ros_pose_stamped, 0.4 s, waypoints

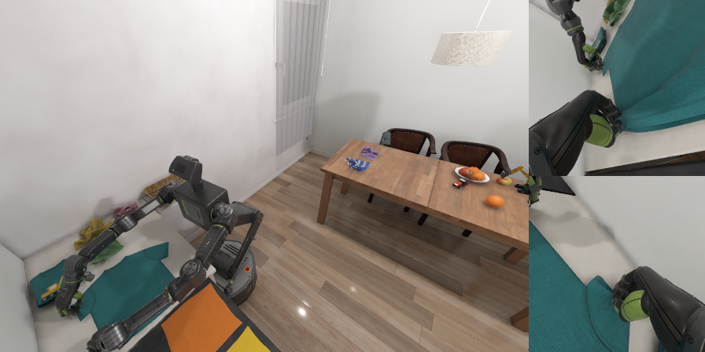R 697 -151 775, 0 0 -100, 98 22 0, 0, tips 17 51 117, 20 62 124, 4 60 122, -12 65 122, -28 67 109. L 687 125 775, 31 -4 -95, -6 100 -6, 0, tips 16 -47 118, 20 -62 124, 4 -61 122, -13 -64 122, -28 -66 109. Base. Camera 537 813 1774, -67 -46 -58, -55 84 -4
right_pose: {position: {x: 0.6967, y: -0.1507, z: 0.7746}, orientation: {x: -0.626, y: -0.780, z: 0.000, w: 0.002}}
right_gripper: {position: 0.0000}
right_thumb: {thumb_x: 0.0171, thumb_y: 0.0506, thumb_z: 0.1166}
right_index: {index_x: 0.0205, index_y: 0.0620, index_z: 0.1238}
right_middle: {middle_x: 0.0039, middle_y: 0.0605, middle_z: 0.1220}
right_ring: {ring_x: -0.0122, ring_y: 0.0648, ring_z: 0.1216}
right_little: {little_x: -0.0279, little_y: 0.0665, little_z: 0.1093}
left_pose: {position: {x: 0.6870, y: 0.1249, z: 0.7750}, orientation: {x: -0.032, y: 0.987, z: -0.023, w: 0.158}}
left_gripper: {position: 0.0000}
left_thumb: {thumb_x: 0.0164, thumb_y: -0.0472, thumb_z: 0.1178}
left_index: {index_x: 0.0202, index_y: -0.0616, index_z: 0.1236}
left_middle: {middle_x: 0.0041, middle_y: -0.0611, middle_z: 0.1225}
left_ring: {ring_x: -0.0128, ring_y: -0.0641, ring_z: 0.1216}
left_little: {little_x: -0.0281, little_y: -0.0664, little_z: 0.1094}
base: {forward: 0.0000, left: 0.0000, turn_left: 0.000}

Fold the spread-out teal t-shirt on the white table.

right_pose: {position: {x: 0.6923, y: -0.1513, z: 0.7745}, orientation: {x: -0.630, y: -0.776, z: 0.003, w: 0.003}}
right_thumb: {thumb_x: 0.0196, thumb_y: 0.0688, thumb_z: 0.1068}
right_index: {index_x: 0.0202, index_y: 0.0410, index_z: 0.1160}
right_middle: {middle_x: 0.0048, middle_y: 0.0521, middle_z: 0.1209}
right_ring: {ring_x: -0.0122, ring_y: 0.0588, ring_z: 0.1216}
right_little: {little_x: -0.0280, little_y: 0.0606, little_z: 0.1093}
left_pose: {position: {x: 0.6867, y: 0.1191, z: 0.7753}, orientation: {x: -0.031, y: 0.987, z: -0.023, w: 0.154}}
left_thumb: {thumb_x: 0.0201, thumb_y: -0.0691, thumb_z: 0.1062}
left_index: {index_x: 0.0201, index_y: -0.0402, index_z: 0.1160}
left_middle: {middle_x: 0.0048, middle_y: -0.0512, middle_z: 0.1207}
left_ring: {ring_x: -0.0126, ring_y: -0.0567, ring_z: 0.1216}
left_little: {little_x: -0.0274, little_y: -0.0587, little_z: 0.1094}
